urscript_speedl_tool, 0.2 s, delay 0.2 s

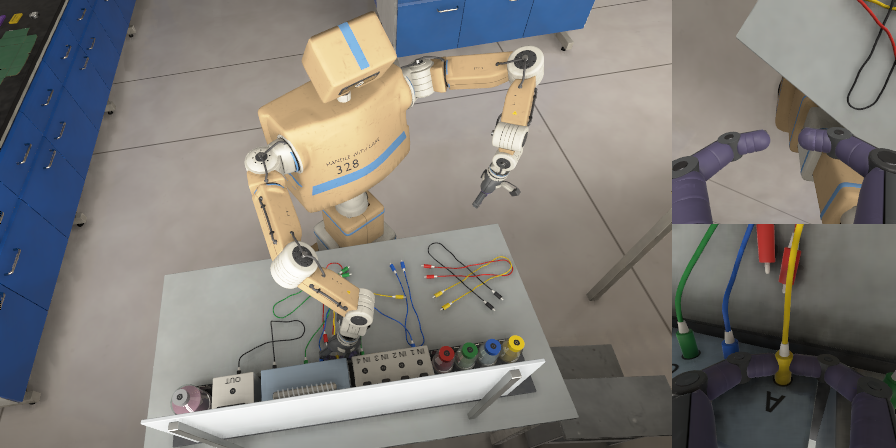R -112 1272 359, -28 95 -15, 95 30 12, 6, tips 0 -12 129, 0 11 130. L 380 1141 834, -10 99 8, -65 0 -76, 21, tips 0 19 130, 0 -19 131. Base. Camera 1312, -7 83 56, 100 9 0

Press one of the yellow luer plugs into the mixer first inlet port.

speedl(in_tool([0.014, 0.002, -0.003, 0.00, 0.00, 0.00]), a=5) # right
rq_move(255) # right
set_thumb([0.000, 0.000, 0.000]) # right
set_index([0.000, 0.000, 0.000]) # right
speedl(in_tool([0.003, 0.002, 0.000, 0.00, 0.00, 0.00]), a=5) # left
rq_move(211) # left
set_thumb([0.000, 0.000, 0.000]) # left
set_index([0.000, 0.000, 0.000]) # left
set_base([0.000, 0.000, 0.00])
